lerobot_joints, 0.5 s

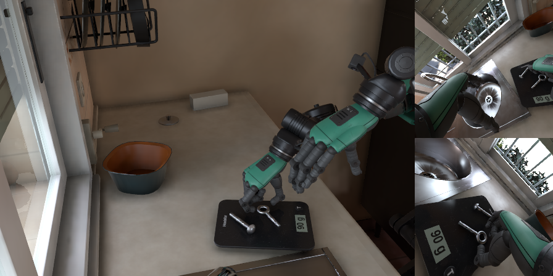R joints 81 15 -54 85 39 -88 39, 630 4 924, 0 0 -100, 97 23 0, 27, tips 16 17 106, 16 76 108, 6 44 74, -10 40 66, -22 39 59. L joints 107 40 -50 90 64 -106 37, 585 205 1141, 0 0 -100, -100 0 0, 96, tips 15 12 123, 21 -106 124, 4 -106 125, -13 -107 122, -28 -104 102. Torso joints 168. Camera 902 776 1557, -16 -87 -47, -98 21 -5
{"right_j1.pos": 81.2, "right_j2.pos": 15.1, "right_j3.pos": -54.0, "right_j4.pos": 85.4, "right_j5.pos": 39.5, "right_j6.pos": -87.8, "right_j7.pos": 38.7, "right_grip.pos": 28, "right_thumb_x.pos": 16.3, "right_thumb_y.pos": 17.4, "right_thumb_z.pos": 106.4, "right_index_x.pos": 16.1, "right_index_y.pos": 75.9, "right_index_z.pos": 107.8, "right_middle_x.pos": 6.3, "right_middle_y.pos": 43.5, "right_middle_z.pos": 73.8, "right_ring_x.pos": -9.8, "right_ring_y.pos": 39.8, "right_ring_z.pos": 65.7, "right_little_x.pos": -21.5, "right_little_y.pos": 39.2, "right_little_z.pos": 59.3, "left_j1.pos": 107.0, "left_j2.pos": 40.1, "left_j3.pos": -50.1, "left_j4.pos": 89.7, "left_j5.pos": 64.4, "left_j6.pos": -105.6, "left_j7.pos": 37.2, "left_grip.pos": 100, "left_thumb_x.pos": 15.1, "left_thumb_y.pos": 12.0, "left_thumb_z.pos": 123.1, "left_index_x.pos": 21.1, "left_index_y.pos": -105.7, "left_index_z.pos": 124.2, "left_middle_x.pos": 4.0, "left_middle_y.pos": -106.2, "left_middle_z.pos": 125.3, "left_ring_x.pos": -12.5, "left_ring_y.pos": -106.9, "left_ring_z.pos": 121.5, "left_little_x.pos": -28.1, "left_little_y.pos": -104.4, "left_little_z.pos": 102.2, "t1.pos": 168.3}

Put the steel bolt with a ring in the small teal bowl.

{"right_j1.pos": 80.0, "right_j2.pos": 15.4, "right_j3.pos": -54.4, "right_j4.pos": 85.6, "right_j5.pos": 38.8, "right_j6.pos": -86.8, "right_j7.pos": 38.9, "right_grip.pos": 28, "right_thumb_x.pos": 15.6, "right_thumb_y.pos": 17.1, "right_thumb_z.pos": 106.5, "right_index_x.pos": 15.8, "right_index_y.pos": 76.0, "right_index_z.pos": 108.2, "right_middle_x.pos": 6.3, "right_middle_y.pos": 43.8, "right_middle_z.pos": 73.4, "right_ring_x.pos": -9.8, "right_ring_y.pos": 39.9, "right_ring_z.pos": 65.9, "right_little_x.pos": -20.9, "right_little_y.pos": 39.0, "right_little_z.pos": 58.5, "left_j1.pos": 107.0, "left_j2.pos": 40.1, "left_j3.pos": -50.2, "left_j4.pos": 89.6, "left_j5.pos": 64.4, "left_j6.pos": -105.6, "left_j7.pos": 37.1, "left_grip.pos": 100, "left_thumb_x.pos": 15.1, "left_thumb_y.pos": 12.0, "left_thumb_z.pos": 123.1, "left_index_x.pos": 21.1, "left_index_y.pos": -105.7, "left_index_z.pos": 124.2, "left_middle_x.pos": 4.0, "left_middle_y.pos": -106.2, "left_middle_z.pos": 125.3, "left_ring_x.pos": -12.5, "left_ring_y.pos": -106.9, "left_ring_z.pos": 121.5, "left_little_x.pos": -28.1, "left_little_y.pos": -104.4, "left_little_z.pos": 102.2, "t1.pos": 168.3}
